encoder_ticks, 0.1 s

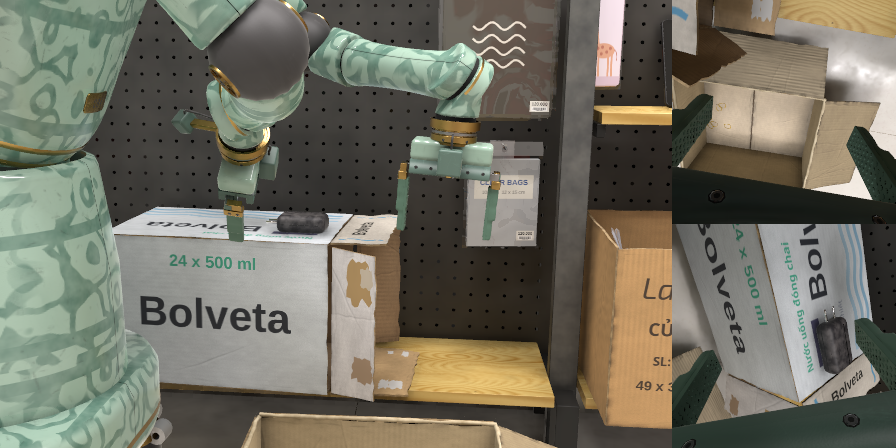R joints 74 -3 -111 94 -158 41 -76, 297 216 314, -15 70 -70, 5 71 70, 110. L joints 62 33 -51 84 81 -108 -22, 579 236 279, -8 1 -100, 99 -7 -8, 110. Torso joints 24. Camera 567 -1011 533, -11 97 -20, 99 11 0
2886,2019,790,3121,251,2517,1183,110,2748,2419,1465,3009,2974,823,1793,110,24

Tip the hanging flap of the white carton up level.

done
